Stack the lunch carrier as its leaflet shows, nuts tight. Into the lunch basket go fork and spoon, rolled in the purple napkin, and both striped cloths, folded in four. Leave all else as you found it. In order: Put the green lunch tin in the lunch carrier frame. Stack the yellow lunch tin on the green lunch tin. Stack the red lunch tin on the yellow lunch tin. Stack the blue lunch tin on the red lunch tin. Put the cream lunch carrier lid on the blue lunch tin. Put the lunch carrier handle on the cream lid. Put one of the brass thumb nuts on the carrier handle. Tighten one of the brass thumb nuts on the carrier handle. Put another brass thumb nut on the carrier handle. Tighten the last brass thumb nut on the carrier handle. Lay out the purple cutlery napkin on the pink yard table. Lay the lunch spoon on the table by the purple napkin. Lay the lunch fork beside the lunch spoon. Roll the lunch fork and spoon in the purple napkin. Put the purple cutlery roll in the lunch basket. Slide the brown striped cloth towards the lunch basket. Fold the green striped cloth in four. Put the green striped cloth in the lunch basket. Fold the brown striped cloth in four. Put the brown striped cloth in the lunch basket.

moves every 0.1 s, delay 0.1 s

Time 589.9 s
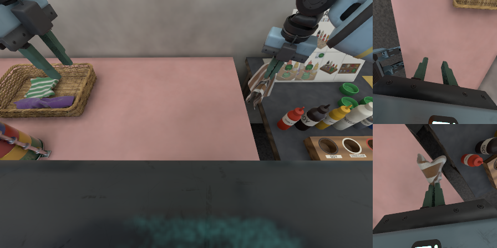C560 R567583343500600500590500457003e618541287 L432554317500600500517500599035e371517272 E500560

hold
hold
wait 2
B501502501
B502505503
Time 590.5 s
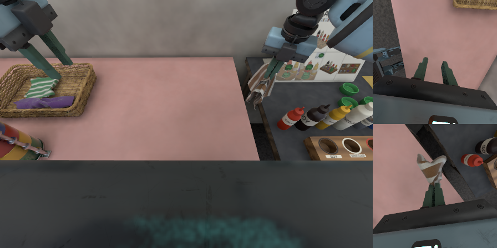C560 R567583343500600500590500457003e618541287 L432554318500600500517500599035e371517272 E500560

B503508504
B505510506
B506513507
B507516509
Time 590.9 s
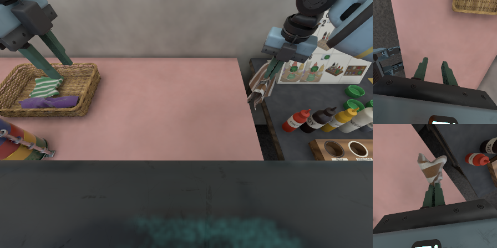C560 R567583343500600500590500457003e619541286 L432554318500600500517500599035e372517272 E500560

B508518510
B509520511
B510523512
B511525514
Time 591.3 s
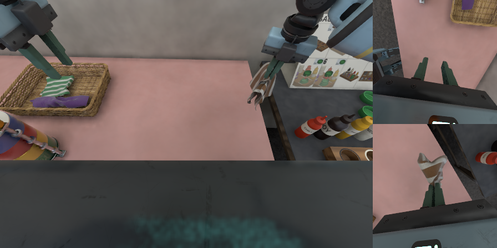C560 R567583343500600500590500457003e619541286 L432554317500600500517500599035e373517272 E500560

B511527515
B512529516
B513531517
B514532518
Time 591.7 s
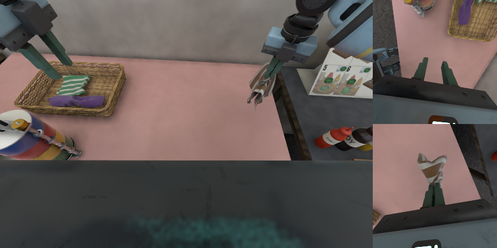C560 R567583343500600500590500457003e620541285 L432554318500600500517500599035e373517272 E500560

B515534519
B515536520
B516537520
B516537521
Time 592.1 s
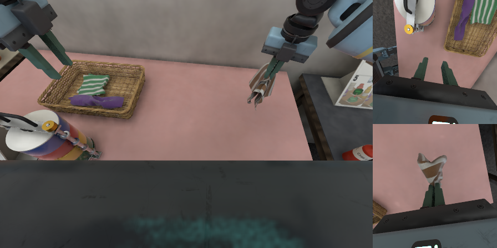C560 R567583343500600500590500457003e620541285 L432554317500600500517500599035e374517272 E500560

B516538521
B517539522
B517540522
B517540522
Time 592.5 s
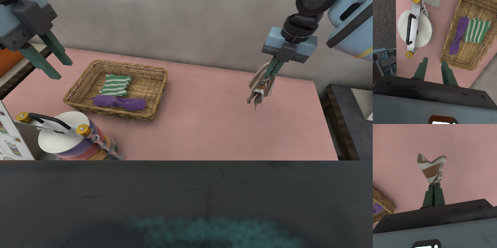C560 R567583343500600500590500457003e621541285 L432554317500600500517500599035e374517272 E500560

B517539521
B517539522
B516539522
B516539521
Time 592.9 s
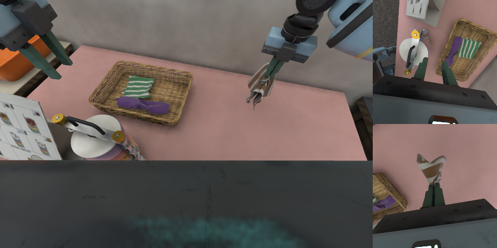C560 R567583343500600500590500456003e620541285 L432554317500600500517500599035e374517272 E500560

B516538520
B516537520
B515535520
B515534520
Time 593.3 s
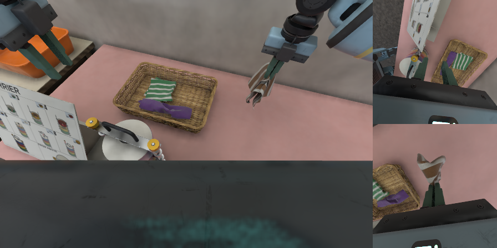C560 R567583343500600500590500456003e621541285 L432554317500600500517500599035e374517272 E500560

B514533519
B513531517
B513530516
B512528515
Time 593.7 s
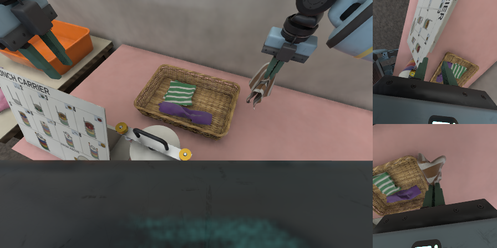C560 R567583343500600500590500456003e620541285 L432554317500600500517500599035e373517272 E500560

B511525514
B510523513
B509521512
B508519510
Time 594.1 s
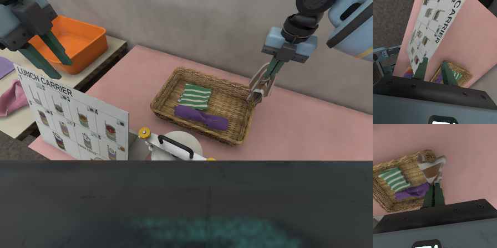C560 R567583343500600500590500456003e619541286 L432554317500600500517500599035e373517272 E500560

B507516509
B506513508
B505511506
B504508504
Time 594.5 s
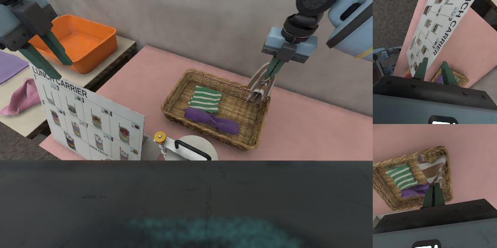C560 R567583343500600500590500456003e619541286 L432554318500600500517500599035e372517272 E500560

B503505503
hold
hold
hold
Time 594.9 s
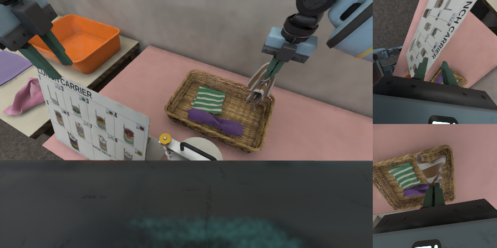C560 R567583343500600500590500456003e618540286 L432554317500600500517500599035e371517272 E500560

hold
hold
hold
hold
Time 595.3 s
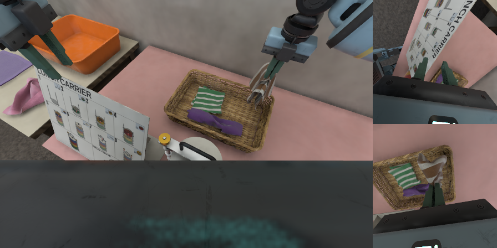C560 R567583343500600500590500456003e618541287 L432554317500600500517500599035e371517272 E500560

hold
hold
hold
hold
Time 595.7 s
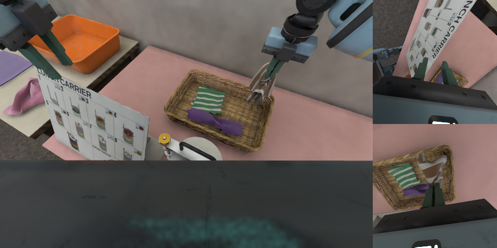C560 R567583343500600500590500456003e618541287 L432554317500600500517500599035e371517272 E500560

hold
hold
hold
hold
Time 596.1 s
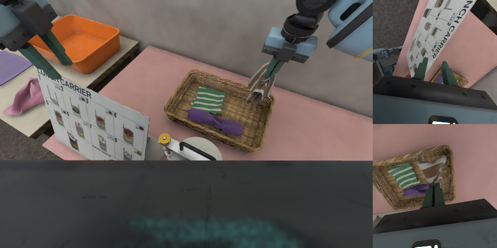C560 R567583343500600500590500456003e618541287 L432554317500600500517500599035e371517272 E500560

hold
hold
hold
hold
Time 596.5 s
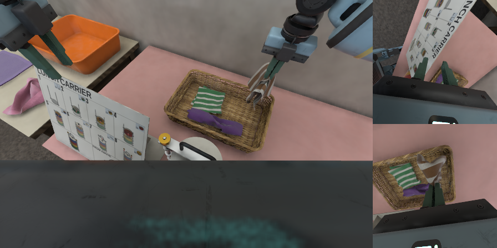C560 R567583343500600500590500456003e618541287 L432554317500600500517500599035e371517272 E500560

hold
hold
hold
hold
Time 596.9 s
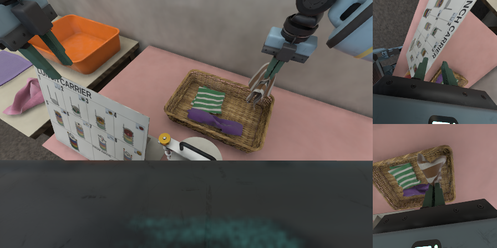C560 R567583343500600500590500456003e618541287 L432554317500600500517500599035e371517272 E500560

hold
hold
hold
hold
hold
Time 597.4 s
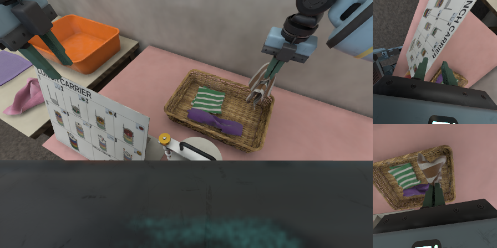C560 R567583343500600500590500456003e618541287 L432554317500600500517500599035e371517272 E500560

hold
R498501501
R495503502
R492505504500500501500
R490505505501500501500
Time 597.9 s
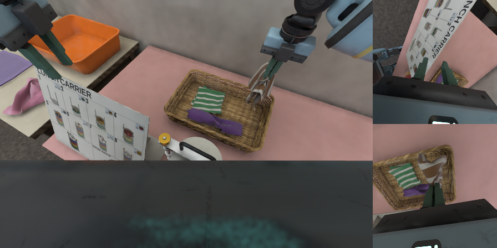C560 R566583344500600500590500456003e617541287 L432554318500600500517500599035e371517272 E500560

R488506505501500501500
R488507506501500502500
R488507506
R488506506501500501500
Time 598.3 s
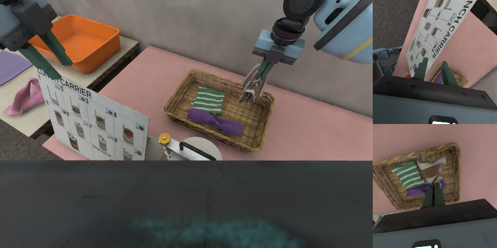C560 R561586346498600501590502456003e614542290 L432554317500600500517500599035e371517272 E500560

R488506506501500501500
R488507506501500502500
R487507506
R487507506
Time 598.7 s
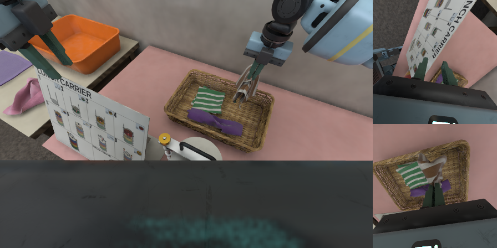C560 R556589349496600502590504456003e611544292 L432554317500600500517500599035e371517272 E500560

R488506506501500501500
R488506506501500502500
R488507506
R488507506501500501500
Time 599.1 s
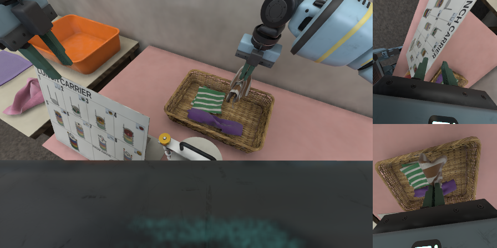C560 R550592351494600503590507456003e607546295 L432554318500600500517500599035e371517272 E500560

R488507506501500502500
R488507505501500502500
R488508506501500503500
R488509506501500503500
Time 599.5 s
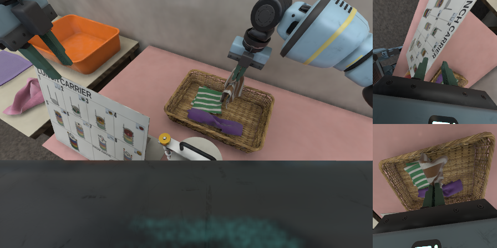C560 R545595354492600504589509456003e603548296 L432554317500600500517500599035e371517272 E500560

R489509505502500503500e496503502
R488509505502500504500e497503501
R489508505502500504500
R490509505502500504500
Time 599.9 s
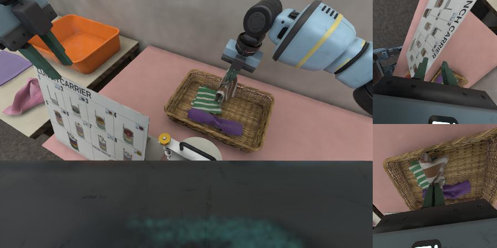C560 R540599356487599506589514456003e601550298 L432554317500600500517500599035e371517272 E500560

R491509505502500504500
R493510504502500504500
R497511502502500503500
R500512500502500503500
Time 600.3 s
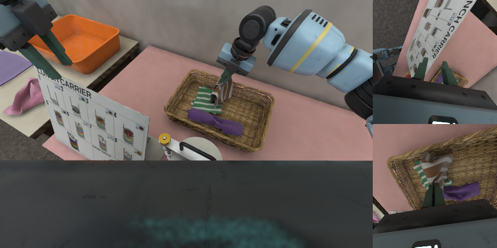C560 R536603358481598509588521457003e599553298 L432554317500600500517500599035e371517272 E500560

R503512498501500503500
R506511497501500503500
R507509496501500503500
R509508495501500502500
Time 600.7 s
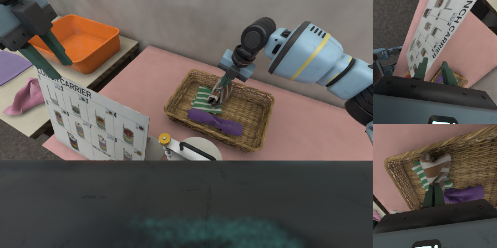C560 R537608358477597511587525457003e602556295 L432554317500600500517500599035e371517272 E500560

R511506495501500502500
R512505495501500502500
R512504495501500502500
R512504494501500502500
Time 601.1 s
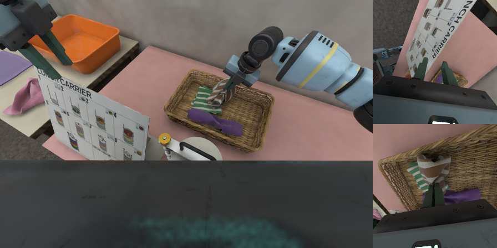C560 R541611356474596513586529457003e608558291 L432554317500600500517500599035e371517272 E500560

R513504493
R513504493500500499500
R513504494499500498500
R513504494498500498500
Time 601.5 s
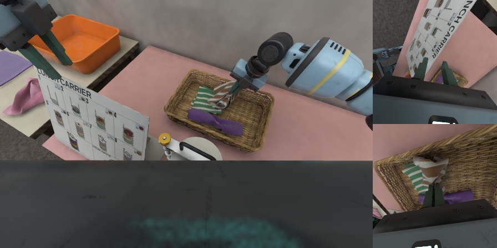C560 R547613353473595514585530458003e613559287 L432554317500600500517500599035e371517272 E500560

R512503494499500498500
R510503495e506496496
R508503496499500499500
R505501498499500499500
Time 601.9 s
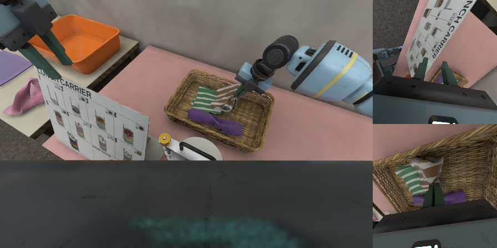C560 R552615350476596512586527457003e616559285 L432554318500600500517500599035e371517272 E500560

R502501498
hold
hold
hold
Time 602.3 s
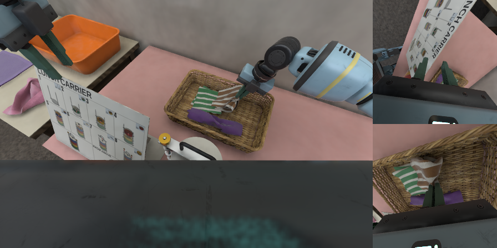C560 R554615350477597511586526457003e617558285 L432554318500600500517500599035e371517272 E500560

R502501500
R504503499500500499500
R505504497
R507505496499500498500
R508507495
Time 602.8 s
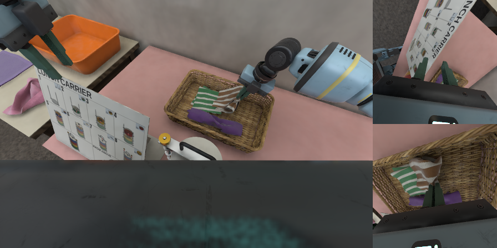C560 R555616349478597511587525457003e617559284 L432554318500600500517500599035e371517272 E500560

R509507495499500498500
R509507495499499498500
R509507496499499498500
R508507495499500498500
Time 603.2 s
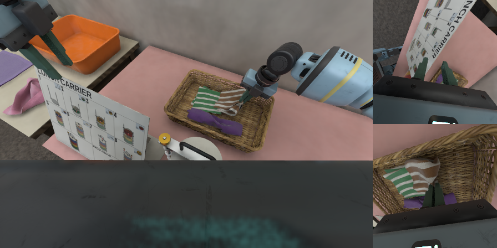C560 R559619347481598509588522457003e619559282 L432554318500600500517500599035e371517272 E500560

R508507495499500497500
R509508495499500497500
R509508496499500497500
R508508496499500497500
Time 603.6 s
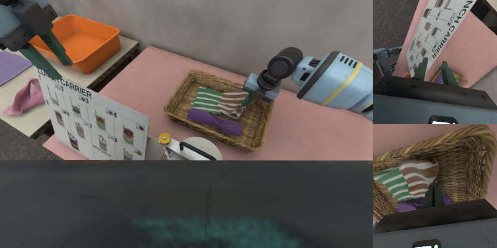C560 R563623345484598508588517457003e620560281 L432554318500600500517500599035e371517272 E500560

R508508496498500496500
R508509495498500496500
R507509496498500496500
R507508496498500497500
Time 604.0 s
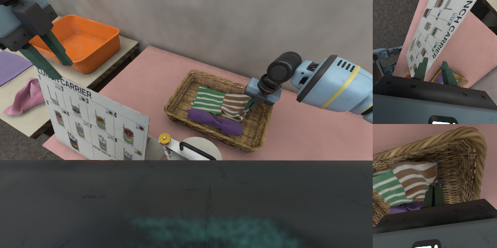C560 R566626343490599505589512456003e620560280 L432554318500600500517500599035e371517272 E500560

R505506497499500497500
R504505498499500497500
R502504499499500498500
R502502500
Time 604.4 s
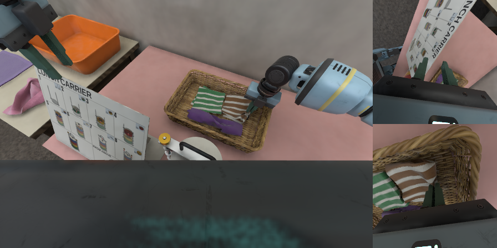C560 R569629341494600503589506456003e620561281 L432554318500600500517500599035e371517272 E500560

hold
hold
hold
R501501499
R502502498500500500510
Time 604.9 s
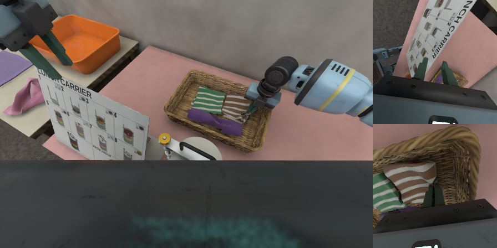C560 R569630341495600503589506456003e620561281 L432554318500600500517500599035e371517272 E500560

R502502499500500500506
R502501499500500500513
hold
R502500499500500500508
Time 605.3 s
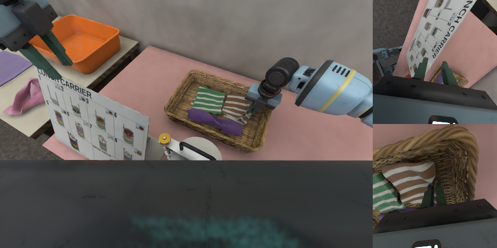C560 R570630341495600503589506456009e620561280 L432554318500600500517500599035e371517272 E500560

R504500498
R505499497
R507499497
R509498496
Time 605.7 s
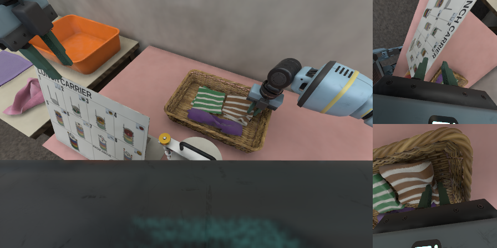C560 R572630340495600503589506456017e621561279 L432554318500600500517500599035e371517272 E500560

R508497496
R507496496
R506494497
R504490498
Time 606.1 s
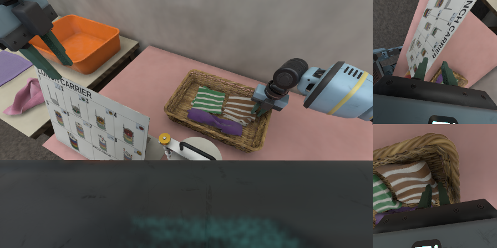C560 R575629338495600503589506456017e624560276 L432554318500600500517500599035e371517272 E500560

R503484499e504490500
R502479499500500499507
R501474499
R500470500500500500509
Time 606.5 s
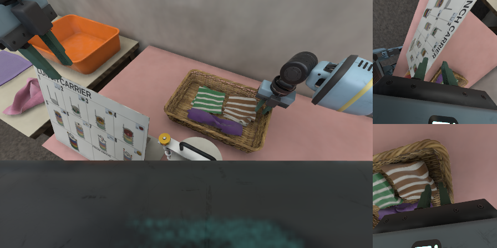C560 R576622337496600503589505456024e626556275 L432554317500600500517500599035e371517272 E500560

R499468501
R498468501499499500505
R499473501
R499481500500500500500
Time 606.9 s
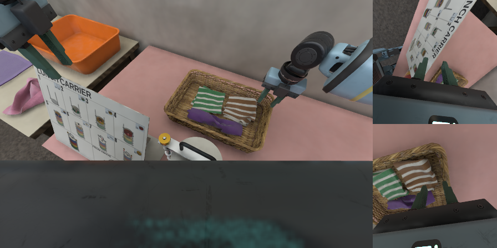C560 R576608338496600503590505456038e627552276 L432554317500600500517500599035e371517272 E500560

R499491500
hold
R500500500
hold
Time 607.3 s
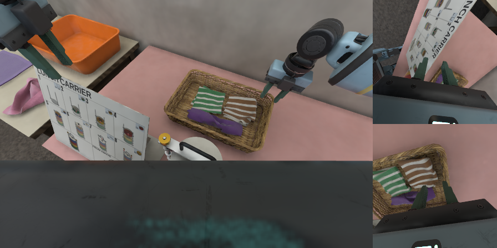C560 R576603338496600503590505456038e627550276 L432554317500600500517500599035e371517272 E500560

R501499500500500500506 L500500500500500500508
R502494497
R503488494499500499513 L500500500500500500517
R504482491499500498500
R505477488499500498512e506487495 L500500500500500500509
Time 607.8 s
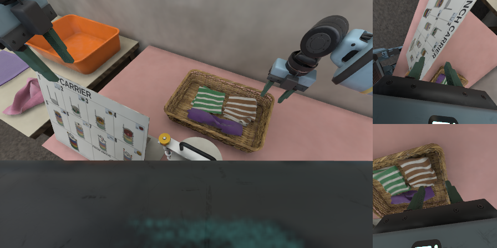C560 R577600336496600502590504456055e628549275 L432554317500600500517500599053e371517272 E500560

R506475484499500498500
R508475482499500498508 L500500500500500500510
R509477479
R510479477499500499509 L500500500500500500510
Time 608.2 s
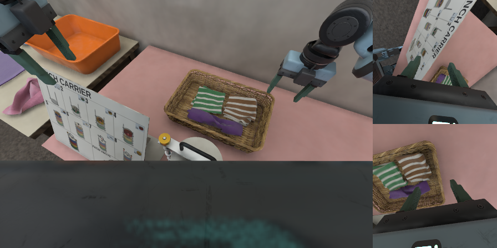C560 R579590330499600501590501456075e631544272 L432554317500600500517500599072e371517272 E500560

R511482475
R511482474499500500508 L500500500500500500509
R512482474
R512483474500500500509 L500500500500500500510
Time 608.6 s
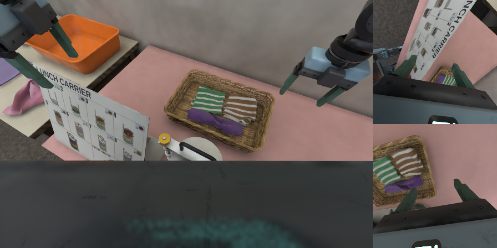C560 R584581319500600500590500456092e636540264 L432554317500600500517500599091e371517272 E500560

R511483473
R511483474500500500506 L500500500500500500509
R510485477
R508488481499500500503
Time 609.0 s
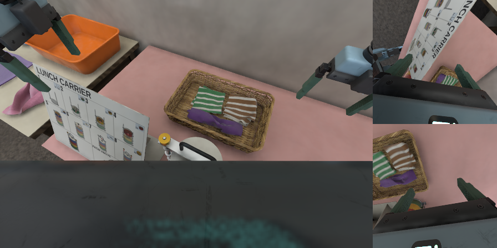C560 R589573307499600501590501456107e641538253 L432554317500600500517500599110e371517272 E500560

R506491486
R504494490 L500500500
R502497495
R501499499
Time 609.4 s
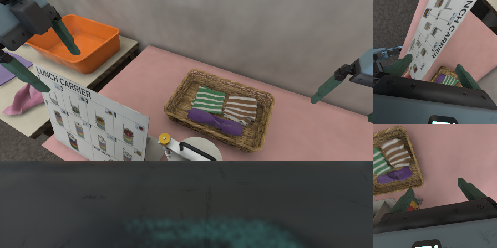C560 R591569301499600500590501456110e643536247 L432554317500600500517500599110e371517272 E500560

hold
R500500500
hold
hold
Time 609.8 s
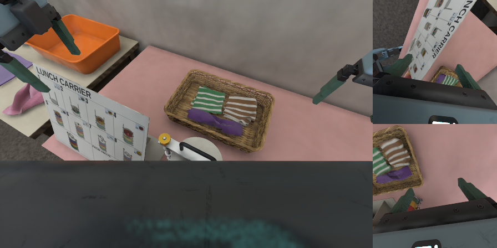C560 R592568300499600500590501456110e643536247 L432554317500600500517500599110e371517272 E500560

hold
hold
hold
hold
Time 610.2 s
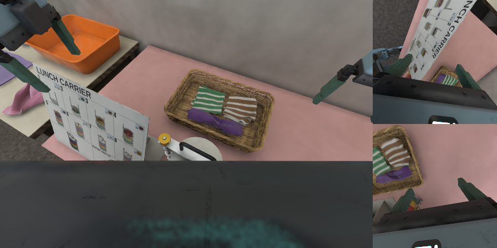C560 R592568300499600500590501456110e643536247 L432554317500600500517500599110e371517272 E500560

done
